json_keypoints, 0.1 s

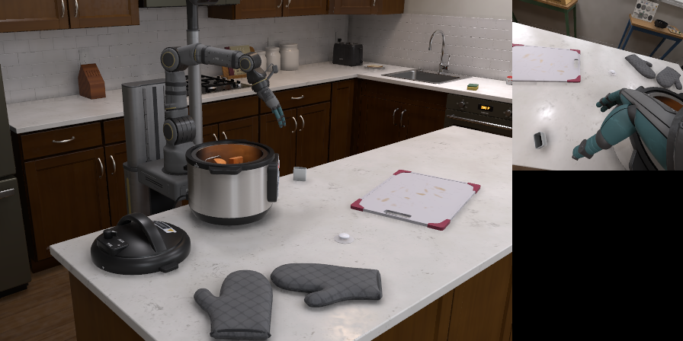R 393 199 285, -16 49 -86, 89 -29 -34, 75, tips 13 -5 105, 17 83 105, 3 83 106. Base. Camera 1816 -1118 753, -72 61 -33, 65 76 0
{"arm": {"points": [412.2, 140.6, 387.8, 350.5, 213.3, 300.9, 435.3, 185.4, 269.0], "thumb": [12.8, -4.7, 104.6], "index": [17.3, 82.7, 105.2], "middle": [3.4, 82.8, 105.8]}, "base": [0.0, 0.0, 0.000]}

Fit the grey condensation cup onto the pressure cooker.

{"arm": {"points": [416.5, 164.1, 366.8, 347.5, 231.1, 280.9, 437.2, 221.4, 253.2], "thumb": [12.9, -4.1, 105.1], "middle": [3.4, 83.0, 105.7]}, "base": [0.0, -0.1, 0.000]}
